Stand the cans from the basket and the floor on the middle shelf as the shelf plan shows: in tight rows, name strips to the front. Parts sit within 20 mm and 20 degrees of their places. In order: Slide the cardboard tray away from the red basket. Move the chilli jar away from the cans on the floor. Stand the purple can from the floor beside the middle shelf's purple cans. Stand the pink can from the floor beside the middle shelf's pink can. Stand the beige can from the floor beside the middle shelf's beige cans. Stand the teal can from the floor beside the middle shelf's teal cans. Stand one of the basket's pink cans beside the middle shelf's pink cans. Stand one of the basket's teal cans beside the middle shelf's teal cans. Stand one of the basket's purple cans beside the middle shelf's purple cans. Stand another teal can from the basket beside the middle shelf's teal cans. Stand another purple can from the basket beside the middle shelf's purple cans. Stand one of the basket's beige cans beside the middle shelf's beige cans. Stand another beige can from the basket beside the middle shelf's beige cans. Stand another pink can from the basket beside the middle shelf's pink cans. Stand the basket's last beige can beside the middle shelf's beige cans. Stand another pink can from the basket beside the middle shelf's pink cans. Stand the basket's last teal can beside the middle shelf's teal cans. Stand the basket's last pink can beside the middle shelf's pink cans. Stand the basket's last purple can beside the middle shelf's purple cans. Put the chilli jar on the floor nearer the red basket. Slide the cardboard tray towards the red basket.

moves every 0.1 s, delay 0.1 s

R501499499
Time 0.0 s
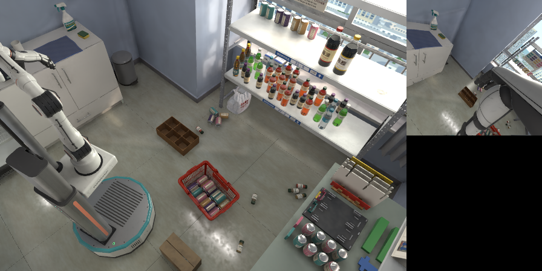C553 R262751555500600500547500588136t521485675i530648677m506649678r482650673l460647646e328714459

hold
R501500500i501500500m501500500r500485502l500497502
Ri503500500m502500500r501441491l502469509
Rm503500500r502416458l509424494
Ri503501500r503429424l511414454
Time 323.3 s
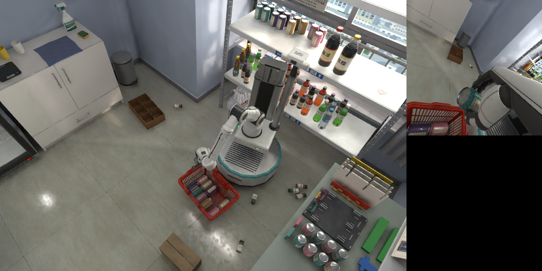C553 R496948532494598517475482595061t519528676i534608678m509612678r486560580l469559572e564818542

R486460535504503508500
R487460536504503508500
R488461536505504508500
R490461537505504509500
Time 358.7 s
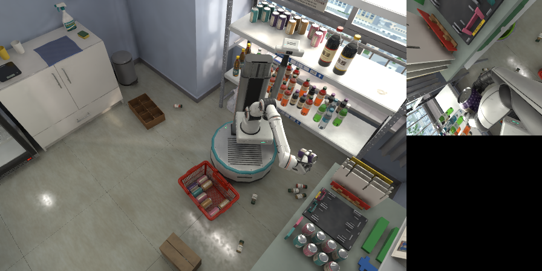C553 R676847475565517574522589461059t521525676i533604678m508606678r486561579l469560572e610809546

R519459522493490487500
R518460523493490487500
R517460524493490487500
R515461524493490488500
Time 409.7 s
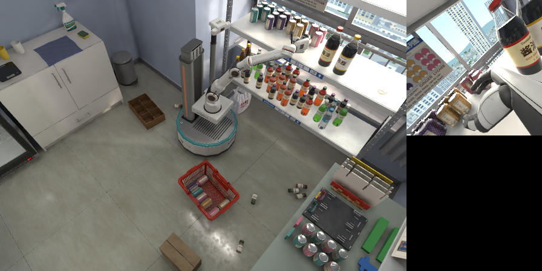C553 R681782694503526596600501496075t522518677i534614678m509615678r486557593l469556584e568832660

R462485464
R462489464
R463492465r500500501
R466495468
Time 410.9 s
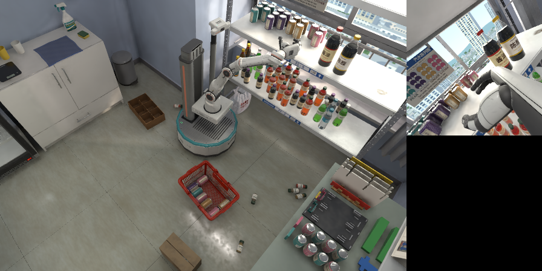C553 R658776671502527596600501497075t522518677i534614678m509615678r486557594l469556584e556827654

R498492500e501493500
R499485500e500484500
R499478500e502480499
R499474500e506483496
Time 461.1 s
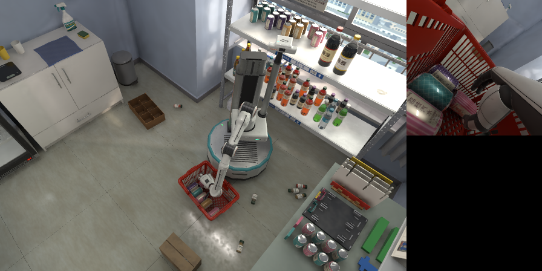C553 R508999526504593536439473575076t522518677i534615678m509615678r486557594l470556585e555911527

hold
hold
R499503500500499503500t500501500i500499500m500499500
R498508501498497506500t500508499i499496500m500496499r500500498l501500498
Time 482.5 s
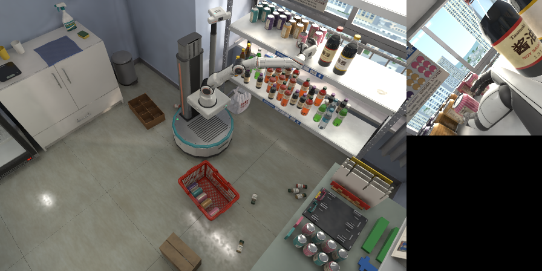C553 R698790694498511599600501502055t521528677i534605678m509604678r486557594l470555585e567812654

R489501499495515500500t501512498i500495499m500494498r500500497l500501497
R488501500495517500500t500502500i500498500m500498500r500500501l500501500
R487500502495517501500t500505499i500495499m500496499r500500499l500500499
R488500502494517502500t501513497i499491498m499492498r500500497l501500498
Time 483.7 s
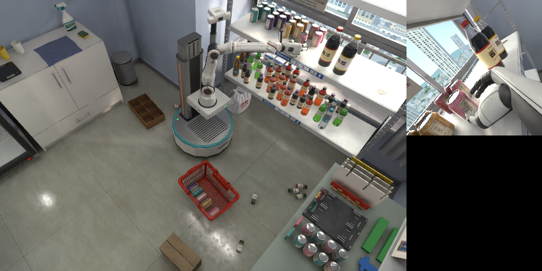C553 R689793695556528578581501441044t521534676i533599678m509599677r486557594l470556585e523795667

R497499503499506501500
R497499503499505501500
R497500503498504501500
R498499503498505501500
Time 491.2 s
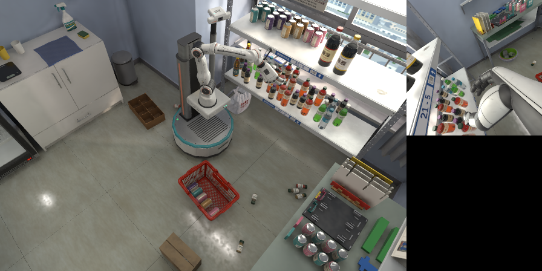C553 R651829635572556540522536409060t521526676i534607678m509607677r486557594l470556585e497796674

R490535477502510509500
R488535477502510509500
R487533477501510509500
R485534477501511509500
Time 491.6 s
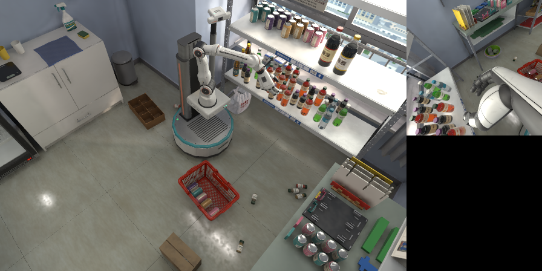C553 R645845624570564532504541409060t521526676i534607678m509607677r486557594l470556585e500796674

R484532478501511508500
R482531478501511508500
R481530478501511508500
R481530478501511508500
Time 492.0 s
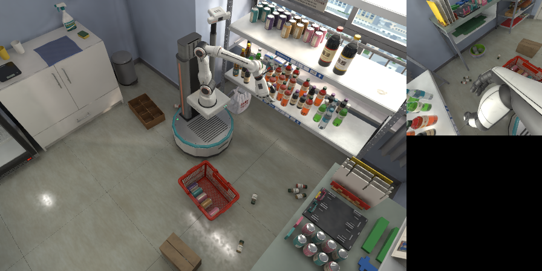C553 R638860614566571522484542411060t521526676i534607678m509607677r486557594l470556585e503795673

R480529479500511508500
R479527480500510508500
R477526481500510508500
R476525481499511508500
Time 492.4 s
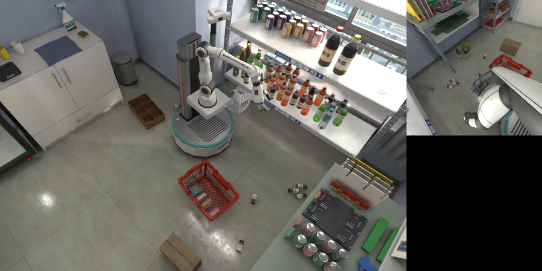C553 R628873604561578513466541415060t521526676i534607678m509607677r486557594l470556585e506795672

R476524481499511507500
R477522483499510507500
R477520485499509507500
R482514489499507505500
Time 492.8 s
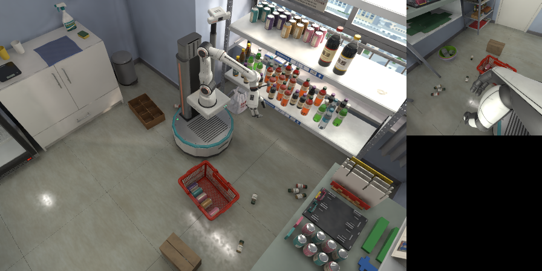C553 R618883596554584504450536421060t521526676i534607678m509607677r486557594l470556585e508795671

R488509493499505503500
R493505497500503502500
hold
hold
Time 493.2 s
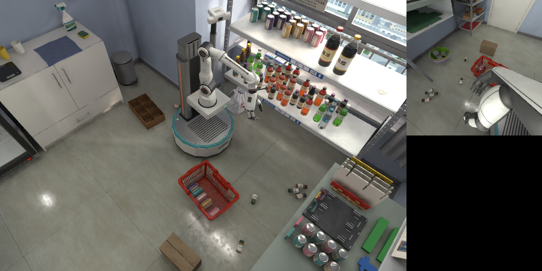C553 R614886594552586501445534424060t521526676i534607678m509607677r486557594l470556585e509795671

hold
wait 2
R501500500
hold
hold
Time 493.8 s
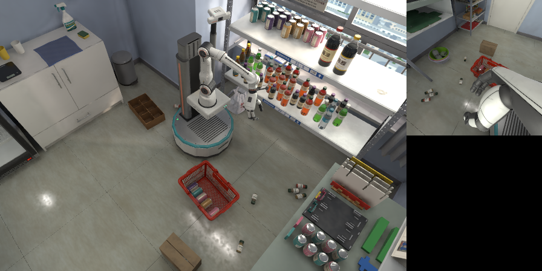C553 R615886594551586501445534424060t521526676i534607678m509607677r486557594l470556585e510795671

hold
B501501499
B506504494
B513509486
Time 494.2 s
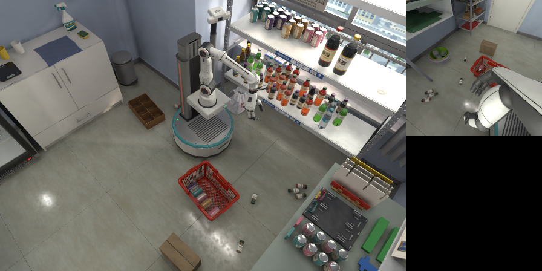C553 R615886593552586500444534424060t521526676i534607678m509607677r486557594l470556585e511795670

B520514478
B527518471
B533522465
B538525459
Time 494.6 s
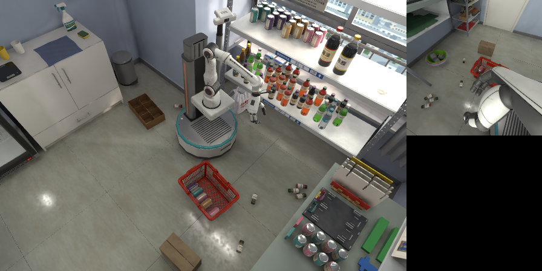C553 R620886581551586496438534429060t521526676i534607678m509607677r486557594l470556585e523795666

B543528453
B547531449
B552534444
B555536440
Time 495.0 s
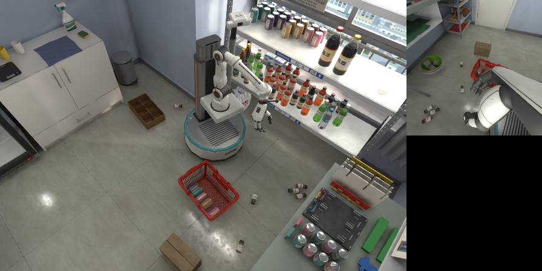C553 R627886557550586488428534440060t521526676i534607678m509607677r486557594l470556585e544795657

B556536439
B558537438
B560537436
B559537437
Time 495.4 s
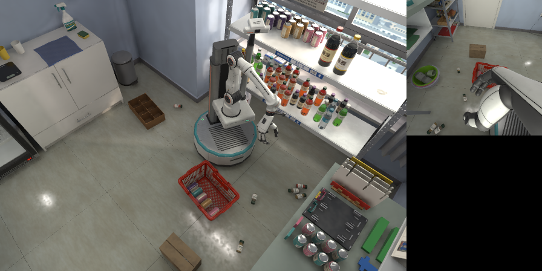C553 R631886526547586479418534454060t521526676i534607678m509607677r486557594l470556585e568795640

B557537438
B555535441
B553534443
B549532447
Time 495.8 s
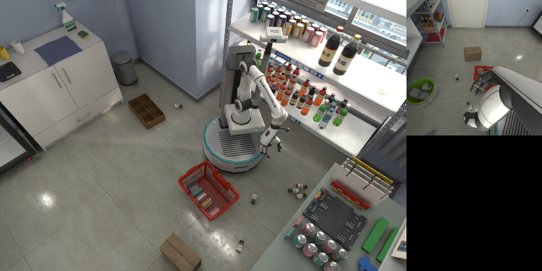C553 R628886497542586471411534470060t521526676i534607678m509607677r486557594l470556585e588795620

B544529451
B539526457
B534522464
B528519470
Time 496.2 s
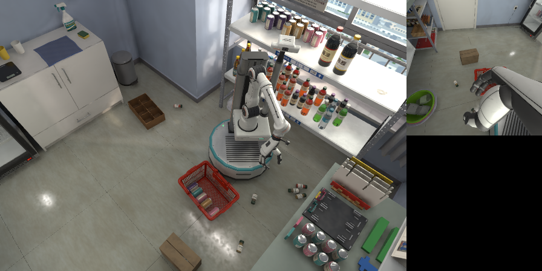C553 R623886476538586465408534482060t521526676i534607678m509607677r486557594l470556585e599795604

B520514477
B514510484
B508505492
hold
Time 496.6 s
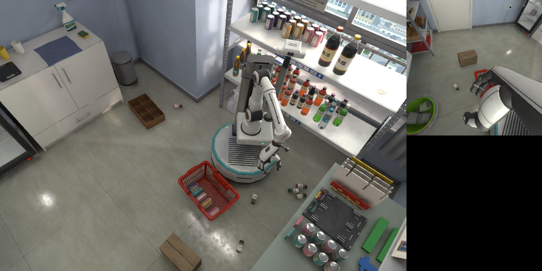C553 R621886468536586464407534487060t521526676i534607678m509607677r486557594l470556585e603795597

hold
hold
hold
hold
R500504500e500504500
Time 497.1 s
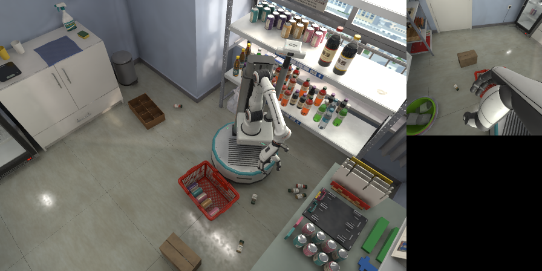C553 R620886468536586463407534487060t521526676i534607678m509607677r486557594l470556585e603795597

R499511500e500511500
R499518501e500518500
R500523501e500521499
R500525500e500521499
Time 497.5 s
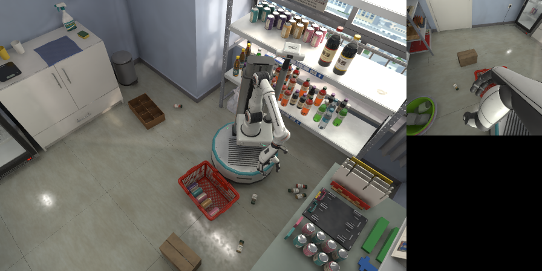C553 R620894468536586463407534487060t521526676i534607678m509607677r486557594l470556585e603801597

R500523500e500521499
R499519501e500521500
R499519501e500521500
R499519500e500520500
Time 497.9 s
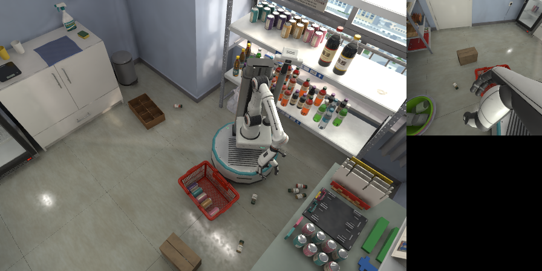C553 R620903468536586463407534487060t521526676i534607678m509607677r486557594l470556585e603810597

R500520500e500520500
R500519500e500520500
R500515500e500521501
R499508500e500515502
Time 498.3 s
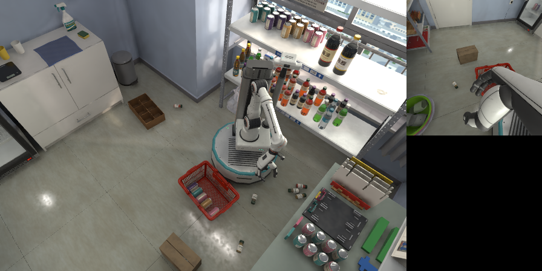C553 R620912468536586463407534487060t521526676i534607678m509607677r486557594l470556585e603819597

hold
R500499501
R500500501
hold
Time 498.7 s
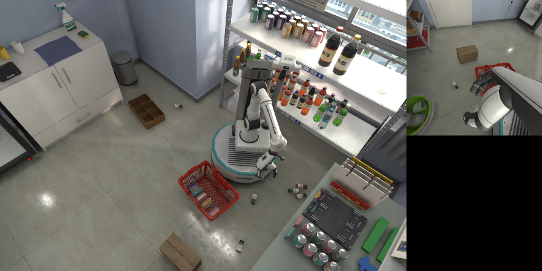C553 R620912468536586463407534487060t521526676i534607678m509607677r486557594l470556585e603821597

hold
R496502497501501500500
R491506492502503501500
R483512487502505501500
R476517483503507502500
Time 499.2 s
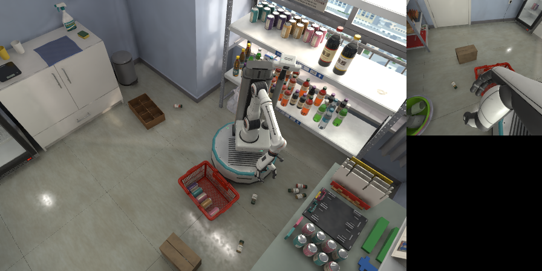C553 R618914466534587464406533491060t521526676i534607678m509607677r486557594l470556585e605821592

R471520483504509502500
R468522483504509503500
R465524485505509503500
R464525488505510503500
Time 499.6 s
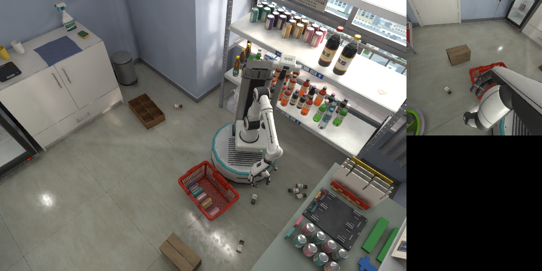C553 R604923458527590466405531504060t521526676i534607678m509607677r486557594l470556585e606822577

R463526490504510503500
R461527492504510503500
R460528494505510503500
R460527496505510503500
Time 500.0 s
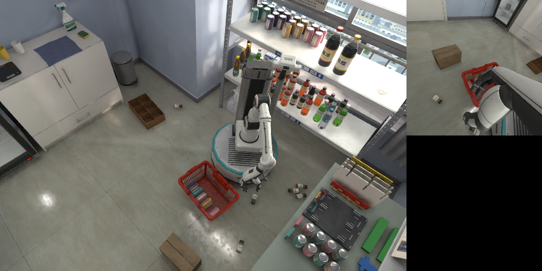C553 R587936454520593470406527521060t521526676i534607678m509607677r486557594l470556585e605825563

R459529499505510503500
R460529501504510503500
R459531503505510503500
R459531505505510503500
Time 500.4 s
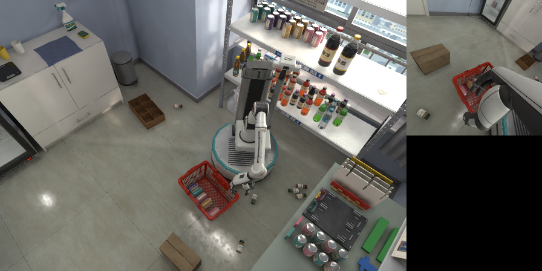C553 R569949454513596475410522537060t521526676i534607678m509607677r486557594l470556585e600831550

R461531506505510503500
R461531508505510503500
R461533510505509502500
R462534512504509502500
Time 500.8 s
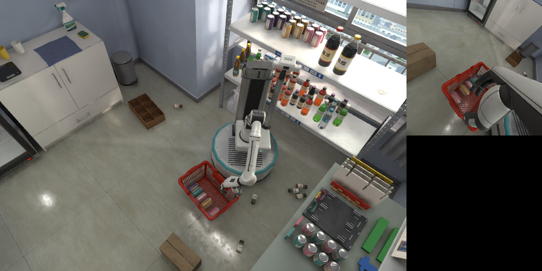C553 R551963457507598482415515551060t521526676i534607678m509607677r486557594l470556585e593839538

R463534513504509503500
R465534513505508502500
R467535514505508502500
R468536514504508502500
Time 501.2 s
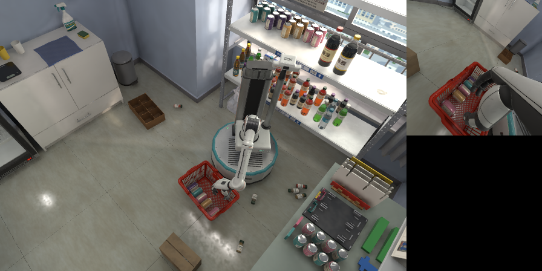C553 R535979463504599489423510563060t521526676i534607678m509607677r486557594l470556585e584849529

R471537515504507502500
R473537514503506502500
R475539514503506502500
R478538512503505501500
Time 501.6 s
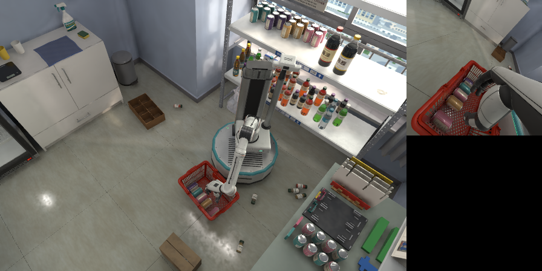C553 R521996470501600495430504571060t521526676i534607678m509607677r486557594l470556585e576862522

R480540511503505501500
R483540508502504501500
R488541505501503501500
R491541502
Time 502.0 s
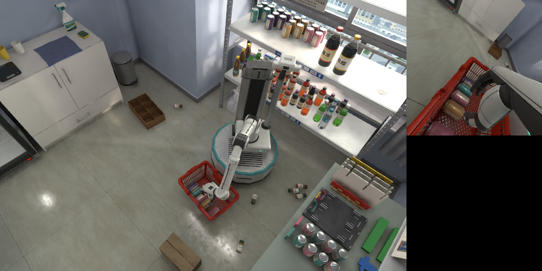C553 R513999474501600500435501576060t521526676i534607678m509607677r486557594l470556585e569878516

R494542499500501501500
R497542497
R499535496
R499525496
